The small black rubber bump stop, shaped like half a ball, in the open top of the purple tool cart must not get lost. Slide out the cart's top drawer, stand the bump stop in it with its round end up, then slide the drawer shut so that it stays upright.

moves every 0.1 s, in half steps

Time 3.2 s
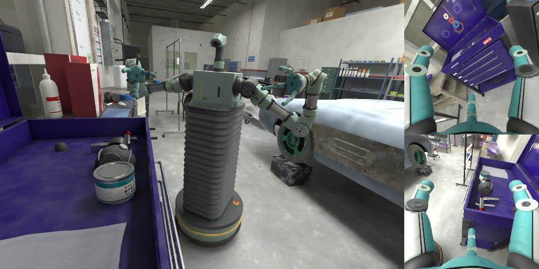C519 R429523491539529412411537473142t500418647i571541647m429541647e392548598 L586518466409517462465518592142t500582647i571459647m429459647e649574510

R501498502t500501500i499500500m501500500 L501498502t500499500i499501500m501500500
R498498499t500509500i492496500m508496500 L496500499t500491500i492505500m508505500
R497498495499502502500t500512500i490494500m510494500 L491504495502500499500t500488500i490506500m510506500
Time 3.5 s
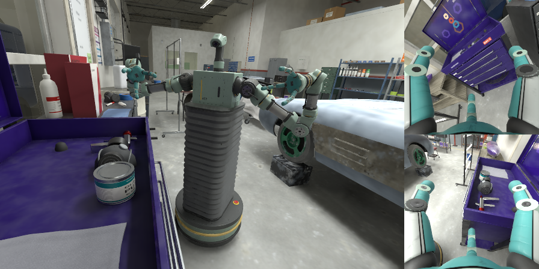C519 R429523491539529412411537473142t500419647i570541647m430541647e392548598 L586518466409517462465518592142t500581647i570460647m430459647e649574510

R492500483500506506500t500511500i491494500m509494500 L476514487507500498500t500489500i490505500m510506500
R487502470499508510500t500508499i491495499m509495499 L463524477509500496500t500492500i490505500m509505500
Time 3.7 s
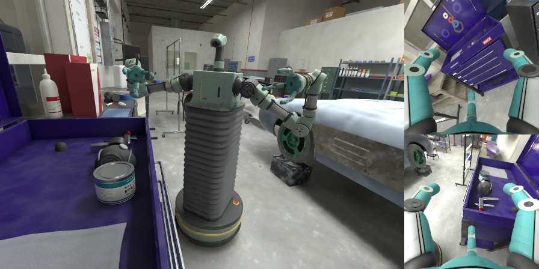C519 R429523491538529412411536474125t500430647i561535647m439535647e391548597 L585519465409518462465517592125t500570647i561465647m439465647e649574510

R481506455500512515500t500506500i491495500m509495500 L445534465514500495500t500494500i490505500m510506500
R475508446500514516500t500505500i491495500m509495500 L433542455516500494500t500495500i490506500m510506500
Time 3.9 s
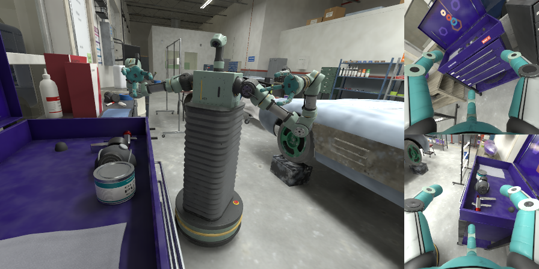C519 R427524487534530411409533476113t500434647i555532647m445532647e391547594 L582522462409520463465515593113t500566647i555468647m444468647e649574509

R473510439501516519500t500506500i490494500m510494500 L426548451519498493500t500495500i491506500m510505500
R472512436501518519500t500507500i490494500m510494500 L422552450521498493500t500493500i490506500m510506500
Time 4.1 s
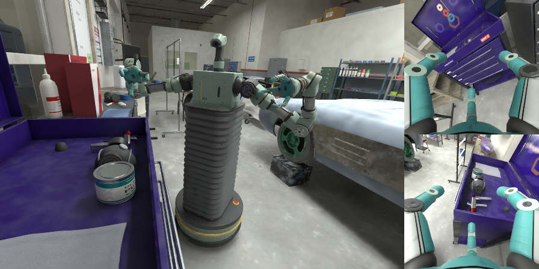C519 R425525482529532410406529480103t500437647i550529647m450529647e391547590 L576526458410523464466511593102t500563647i549471647m450471647e649573508

R472512436502518521500t500508500i490494500m510494500 L420552449521496493500t500492500i490506500m510506500
R471514438502518521500t500508500i490494500m510494500 L421552448521498493500t500491500i490506500m510506500
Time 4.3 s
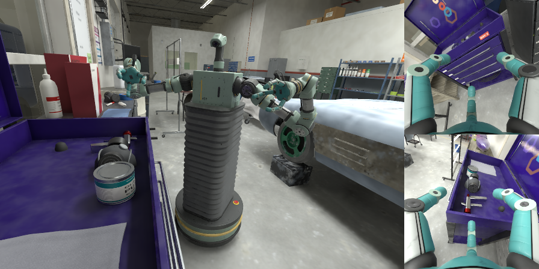C519 R423526477523534409404524485090t500442647i544525647m456525647e391547585 L570530454410527465465506594090t500558647i544475647m456475647e649571506

R471514438505518520500t500508500i490494500m510494500 L421552448519496493500t500491500i490506500m510506500
R469516438505518520500t500508500i491495500m509495500 L421552448519496493500t500492500i490506500m510506500
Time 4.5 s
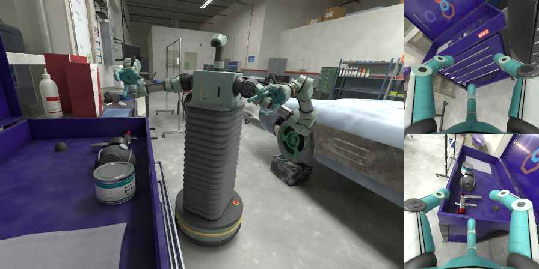C519 R420527472517536408402518489078t500447647i538522647m462522647e391546581 L563535450411531466465501594077t500553647i538478647m462478647e649568503

R469518438505518520500t500508500i495497500m505497500 L421552448519496493500t500492500i489506500m511506500
R469518438505518520500t500511500i497498500m503498500 L421550448519496493500t500489500i489506500m511506500
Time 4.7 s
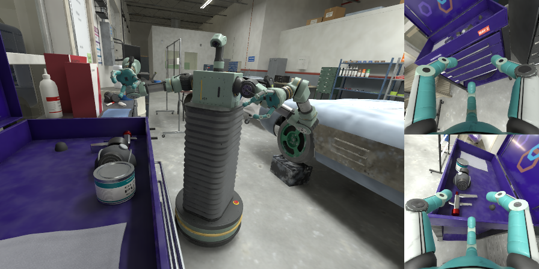C519 R418529467511538408401513494068t500452647i534519647m466519647e392545576 L557539445412534467464497593065t500548647i532482647m468482647e649565499

R469520440507518521500t500501500i498499500m502499500 L421550448519496493500t500488500i495503500m505503500
R471522440507516519500t500508498i487493496m513493496 L421552448519496493500t500487500i495503500m505503500
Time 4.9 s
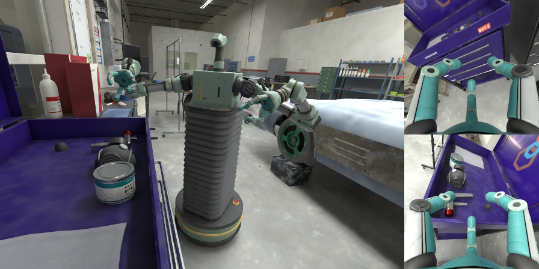C519 R415531462504540408400508499063t500457647i533519647m467519647e393545572 L551543441413538468463493593051t500540647i526485647m474485647e649560494

R469524440509516519500t500504500i499500500m501500500 L421552448519494493500t500487500e464456426
R468526442509516519500t500505500 L423552446519494493500t500496499i492505498m508505498e446486423
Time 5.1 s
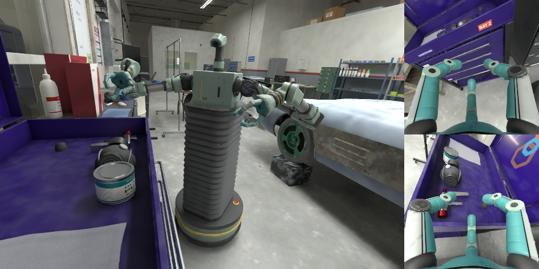C519 R413532458500542409400504502053t500459646i527516645m473516645e393544567 L546547438414541469462490592046t500534647i525485647m475485647e647556489

R468526442509516519500t500502501 L421552448519494493500t500488495i482510492m518510492e424512419
R468526444509516519500 L421552448519494491500t500497500i501500500m499500500e413532423
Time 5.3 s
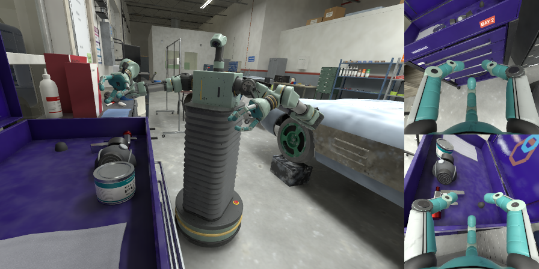C519 R410535452492544411400498508057t500462647i531518647m469518647e395543563 L539552432416545470460485590031t500529646i518490645m482490645e643556483

R468528444511516520500t500501500 L419550447517494490500
R467530446512518518500 L419550449517494490500
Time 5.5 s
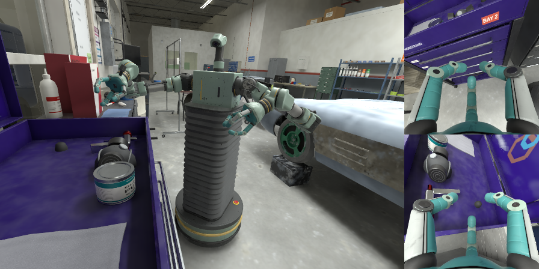C519 R408537448488546412401494511058t500462647i531519647m469519647e396542559 L534556429417547471459482589026t500525645i517491644m483491644e636559477

R467532446512518518500 L417548448517494490500i504497501m496497501
R467534447512516516500 L417550448517494490500
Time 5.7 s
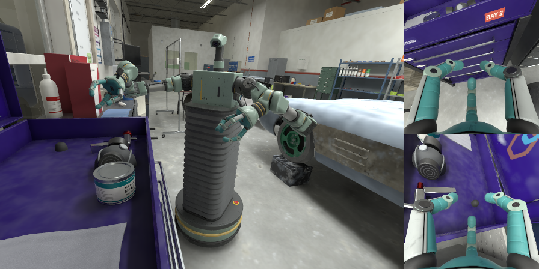C519 R404540443480548415402487516058t500463647i532519647m468519647e398541554 L526561423419552473456478587037t500527647i523487646m477487646e628561472

R468536450514516516500 L419550449517494490500
R468538450514516516500e525480445 L419550449517492492500
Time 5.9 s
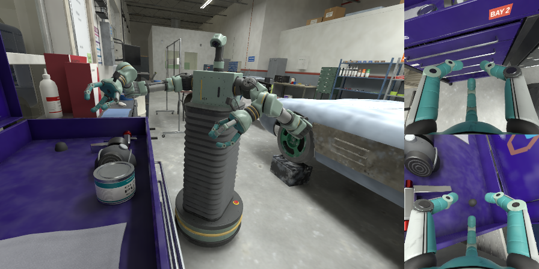C519 R401544438474550418404482519058t500463647i532519647m468519647e399540550 L520565419421555474455475585038t500527647i523486646m477486646e621563468

R469540452514516516500e525472445 L420550449517492492500
R467542454515516514500e527468445 L420550449515492490500
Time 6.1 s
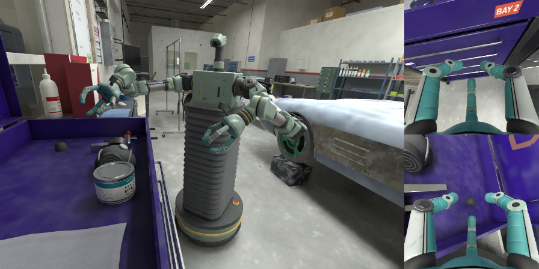C519 R399547434468552421405477523058t500463647i532519647m468519647e401538546 L514570415422558475452472583038t500527647i523486646m477486646e613565464

R466542456517516515500e532470444 L419550447515492490500
R466544458517516513500e537470442 L419550449515492490500
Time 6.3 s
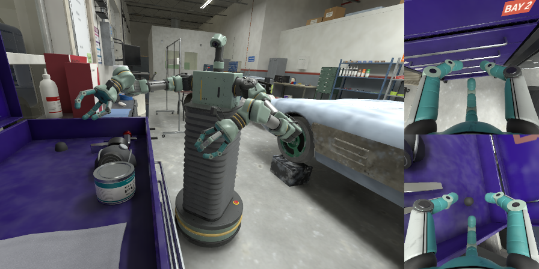C519 R396550431464554424407474525058t500463647i532519647m468519647e403536542 L509573411424560476451470582038t500527647i523486646m477486646e605565461

R467544462517514513500e537468442 L422550450515492490500
R468544466516514510500e538470442 L426546453515492492500
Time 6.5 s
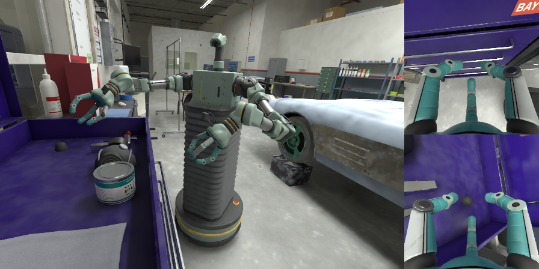C519 R393554427458557429409468528058t500463647i532519647m468519647e406533538 L501578406427564478448467578038t500527647i523486646m477486646e597565459

R472540472514512510500e538480450 L436542460511492491500
R477532477512510508500e538486452 L445532466510494492500e417490486
